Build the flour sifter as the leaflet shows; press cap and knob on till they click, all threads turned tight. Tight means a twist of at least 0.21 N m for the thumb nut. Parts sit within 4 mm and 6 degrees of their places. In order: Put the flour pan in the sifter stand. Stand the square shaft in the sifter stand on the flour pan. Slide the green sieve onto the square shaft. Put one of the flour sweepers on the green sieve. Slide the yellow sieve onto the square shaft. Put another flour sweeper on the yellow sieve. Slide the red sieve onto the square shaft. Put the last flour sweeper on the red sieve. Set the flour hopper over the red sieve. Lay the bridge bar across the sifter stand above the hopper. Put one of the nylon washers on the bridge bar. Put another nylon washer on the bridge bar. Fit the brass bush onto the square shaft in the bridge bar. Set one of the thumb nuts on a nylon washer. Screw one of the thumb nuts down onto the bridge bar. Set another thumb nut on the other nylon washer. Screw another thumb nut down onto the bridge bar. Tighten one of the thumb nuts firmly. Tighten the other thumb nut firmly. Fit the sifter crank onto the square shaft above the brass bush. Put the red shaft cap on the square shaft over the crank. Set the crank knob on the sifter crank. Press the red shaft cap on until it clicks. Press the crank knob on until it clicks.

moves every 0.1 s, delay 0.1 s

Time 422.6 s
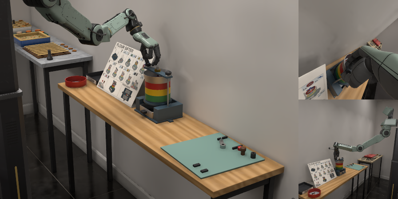C521 R500677868503600501583498444043t520524647i530588651m508585649r487548578e432625805

Rt498497502i501501500
Rt502505501i500499500
R501500499t503508500m500499500
Rt502505500i500498500
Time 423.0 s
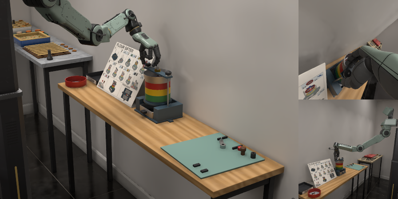C521 R501677868502600501583499444046t519523648i530588651m508586650r486549580e432625805

R499500500t501503500i500499499
Ri500499499
R499499501
R497491499499500502500t500501500
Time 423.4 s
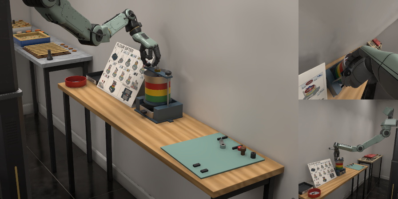C521 R501677868502600501583499444042t519525648i530587650m508586650r486549580e432625805

R493481497499500503500t500501500i500499500
R495474495499494502500
R500473494499486500500
R505478492500480500500
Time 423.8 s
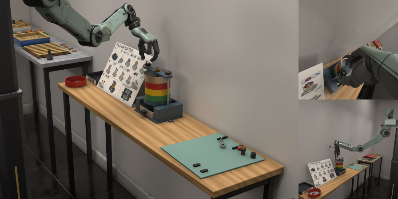C521 R499667867500600500588500453041t520526648i530586650m508586650r486549580e431628803

R506486490500478500500
R507492488500476500500
R508495487500474500500
R509496487500471500500
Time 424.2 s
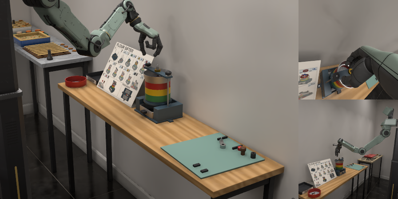C521 R502662862500600500599500488041t520526648i530586650m508586650r486549580e431638793

R509497486500468500500
R509499485500466500500
R510501485500464500500
R510501485500462500500
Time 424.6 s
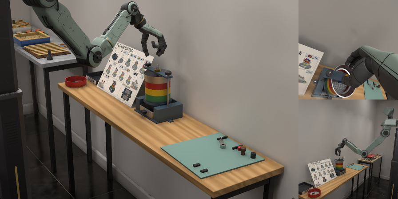C521 R506661856500600499592500539041t520526648i530586650m508586650r486549580e433646781

R509502485500462500500
R509502485500462501500
R510503485500462501500
R510503485501462501500
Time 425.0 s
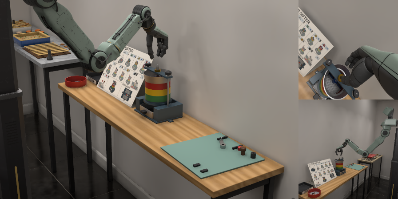C521 R510662849501600499556500583041t520526648i530586650m508586650r486549580e441647772

R510504485501462501500
R510504485500463501500
R510505485500462501500
R510505485500462501500
